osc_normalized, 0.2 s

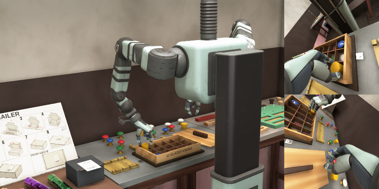R 420 -260 909, -2 0 -100, 62 78 -1, 13, tips 13 26 104, 20 52 105, 5 52 105, -8 34 55. L 362 94 837, 1 2 -100, 71 70 3, 19, tips 13 -18 104, 12 -61 105, 5 -37 57, -8 -34 51. Base. Camera -992 1035 1451, 80 -55 -22, -57 -82 -3

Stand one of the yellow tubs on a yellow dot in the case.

[0.000, 0.000, 0.000, 0.000, 0.000, 0.000, 0.68, 0.000, 0.000, 0.000, 0.000, 0.000, 0.000, 0.000, 0.000, 0.000, 0.000, 0.000, 0.000, -0.002, 0.004, -0.057, 0.011, -0.011, 0.000, 0.91, 0.000, 0.000, 0.000, 0.000, 0.000, 0.000, 0.000, 0.000, 0.000, 0.000, 0.000, 0.000, 0.000, 0.000, 0.000]
